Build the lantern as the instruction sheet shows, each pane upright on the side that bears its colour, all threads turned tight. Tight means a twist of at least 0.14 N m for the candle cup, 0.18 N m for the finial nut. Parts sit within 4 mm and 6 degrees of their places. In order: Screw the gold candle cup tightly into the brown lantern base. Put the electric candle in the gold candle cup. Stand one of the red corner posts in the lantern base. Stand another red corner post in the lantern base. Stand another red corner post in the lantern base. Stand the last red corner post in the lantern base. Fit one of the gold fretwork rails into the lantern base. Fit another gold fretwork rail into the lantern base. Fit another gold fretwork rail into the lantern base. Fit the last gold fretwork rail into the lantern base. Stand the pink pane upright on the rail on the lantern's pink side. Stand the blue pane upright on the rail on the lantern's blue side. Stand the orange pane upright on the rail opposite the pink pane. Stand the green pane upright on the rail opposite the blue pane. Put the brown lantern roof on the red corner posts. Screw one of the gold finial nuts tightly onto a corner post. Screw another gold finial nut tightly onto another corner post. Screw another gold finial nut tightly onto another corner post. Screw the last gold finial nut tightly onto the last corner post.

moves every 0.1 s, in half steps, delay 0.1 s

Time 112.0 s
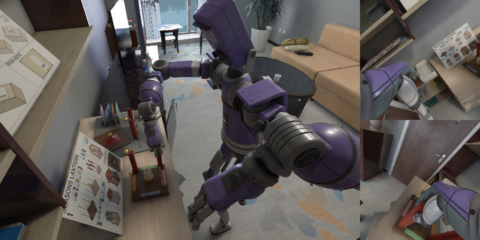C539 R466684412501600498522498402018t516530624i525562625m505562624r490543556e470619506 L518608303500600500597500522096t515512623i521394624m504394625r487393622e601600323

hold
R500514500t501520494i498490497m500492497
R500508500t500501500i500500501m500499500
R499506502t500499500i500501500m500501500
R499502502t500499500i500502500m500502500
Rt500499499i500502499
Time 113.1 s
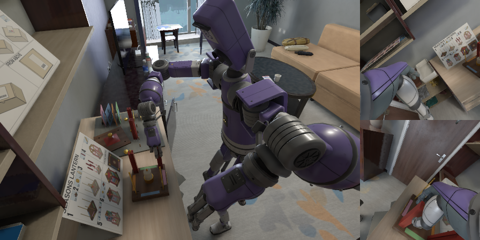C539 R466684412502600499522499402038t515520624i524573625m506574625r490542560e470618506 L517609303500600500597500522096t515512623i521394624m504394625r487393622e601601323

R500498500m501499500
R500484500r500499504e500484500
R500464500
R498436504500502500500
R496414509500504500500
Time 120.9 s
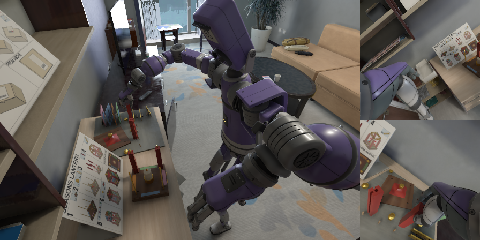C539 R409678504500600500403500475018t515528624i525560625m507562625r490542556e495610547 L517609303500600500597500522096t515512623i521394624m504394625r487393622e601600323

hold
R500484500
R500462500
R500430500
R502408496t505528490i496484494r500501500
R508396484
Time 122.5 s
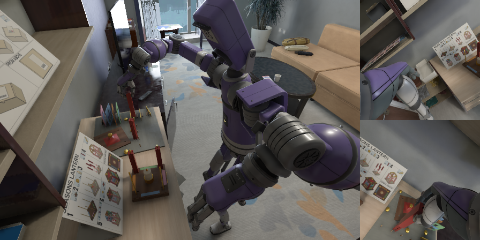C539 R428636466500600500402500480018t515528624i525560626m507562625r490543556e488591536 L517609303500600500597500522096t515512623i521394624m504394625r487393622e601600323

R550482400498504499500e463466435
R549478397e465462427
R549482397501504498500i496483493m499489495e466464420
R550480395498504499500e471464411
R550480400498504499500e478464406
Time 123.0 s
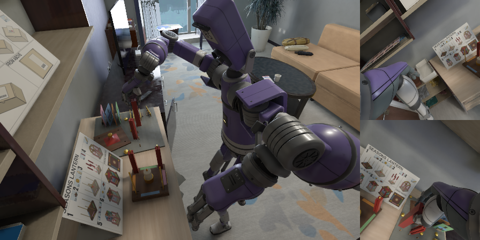C539 R441631439500600499401500484018t515528624i525560625m507562625r490543556e479582516 L517609303500600500597500522096t515512623i521394624m504394625r487393622e601600323

R549482402e482468402
R550480400500502500500e488470400
R551480398500504500500e495472394
R552480396497504501500e503474392
R550482395497504501500e511476394
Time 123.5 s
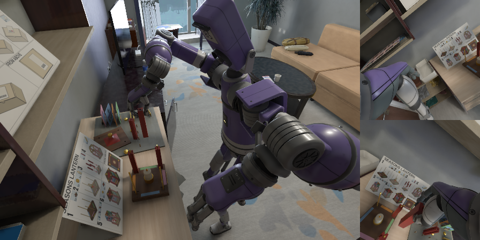C539 R455626412500600499401500487018t515528624i525560625m507562625r490543556e477574489 L517608303500600500597500522096t515512623i521394624m504394625r487393622e601600323

R548488399
R548494399500502500500
R549512402500504500500
R541538418
R531560439e498548432
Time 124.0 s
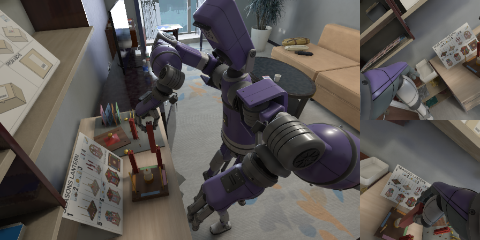C539 R468626386500600499400500490018t515528624i525560625m507562625r490543556e482574462 L517609303500600500597500522096t515512623i521394624m504394625r487393622e601600323

R516560468e487558460
R505544489e482554482
R500520500
hold
R500498500
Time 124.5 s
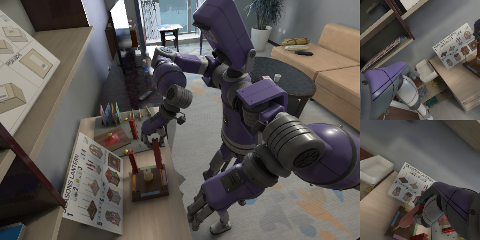C539 R471637380500600499400500490018t515528624i525560625m507562625r490543556e479584457 L517609303500600500597500522096t515512623i521394624m504394625r487393622e601600323

R500498500500502500500
R500500500
hold
hold
R500502500500498500500t506528490i496482493m498490496
R499504502500496500500
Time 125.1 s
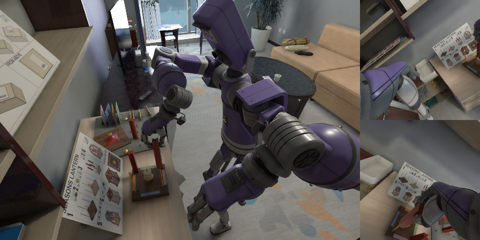C539 R471637380500600498400500491018t515528624i525560625m507562625r490543556e479584457 L517609303500600500597500522096t515512623i521394624m504394625r487393622e601600323

R499504502
R499504502
R500506500
R500508500
R500510500
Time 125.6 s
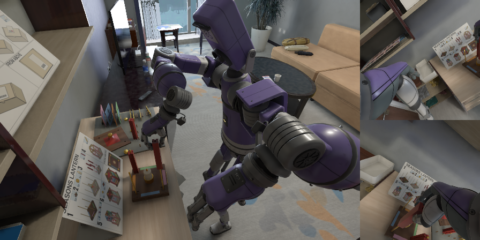C539 R471638380500600498401500489018t517527624i526560626m506561625r490543556e478585457 L517609303500600500597500522096t515512623i521394624m504394625r487393622e601600323

R500512500t503528490
R500514500
hold
hold
hold
hold
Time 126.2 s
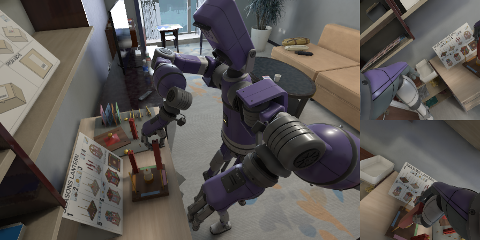C539 R471639380500600498401499489018t517527624i526560626m506561625r490543556e478585457 L517609303500600500597500522096t515512623i521394624m504394625r487393622e601600323

R501506503
R501500503
R500494500t502528490i495481492m500491497
R500490500
R500490500
hold
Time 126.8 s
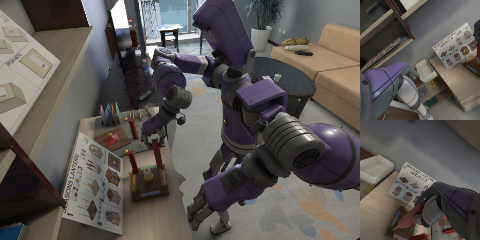C539 R471637380500600498401500489018t515527624i526559625m506562626r490543556e479584457 L517609303500600500597500522096t515512623i521394624m504394625r487393622e601600323

hold
R500500500
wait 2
R500500500502502501500
R500500500501502503500
R500500500501504503500
R500500500501504503500
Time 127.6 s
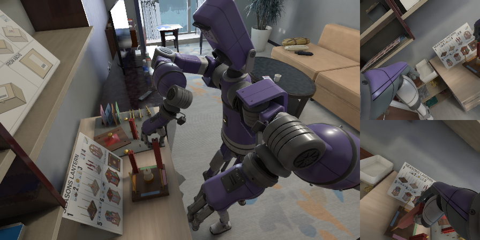C539 R471637380499600499400499490018t515527624i526559625m506562626r490543556e479584457 L517609303500600500597500522096t515512623i521394624m504394625r487393622e601600323

R500500500501502503500
hold
hold
Rt505528490m500489495
hold
hold
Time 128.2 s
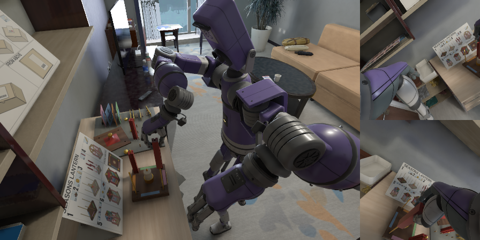C539 R471637380497600500400497492018t515527624i526559625m506562626r490543556e479584456 L517609303500600500597500522096t515512623i521394624m504394625r487393622e601600323

R500502500
R502504501
R502504501i495480491m499490496
R500504500
R500506500
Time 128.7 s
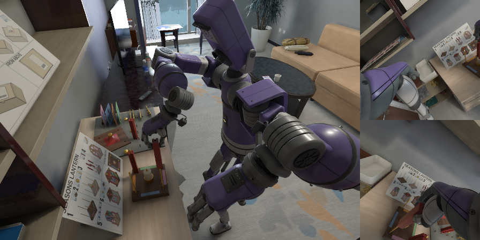C539 R471638380497600500400497492018t515527624i527559625m507562625r490543556e479584456 L517609303500600500597500522096t515512623i521394624m504394625r487393622e601600323

R500508500
R500510500
R500512500
R500514500t506528490
hold
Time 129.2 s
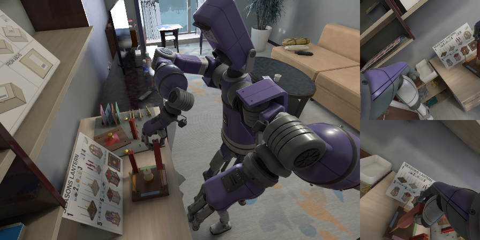C539 R471639380497600499400497492018t515527624i528558625m507562625r490543556e479585456 L518609303500600500597500522096t515512623i521394624m504394625r487393622e601600323

hold
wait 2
R499508502
R499502502t507529490i492482492
R500502500
hold
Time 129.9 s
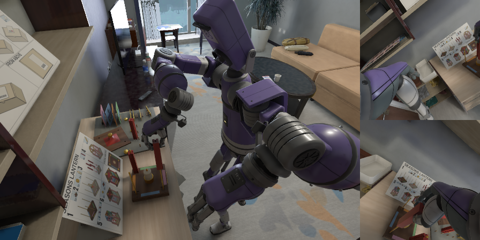C539 R471639380497600499400497492018t516527625i524559625m506561625r490543556e479585456 L517609303500600500597500522096t515512623i521394624m504394625r487393622e601601323

Ri496482493
Rm500493497
hold
hold
R502504501t502529490i496481492
hold
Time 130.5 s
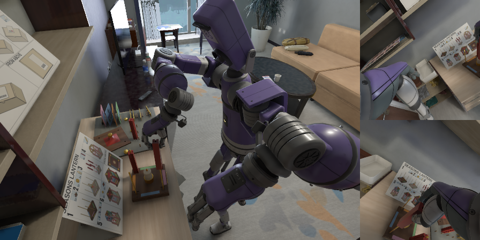C539 R471639380497600499400497492018t518527625i524560626m507560625r490543556e479585456 L517609303500600500597500522096t515512623i521394624m504394625r487393622e601600323

R499504502
hold
hold
R498502499
hold
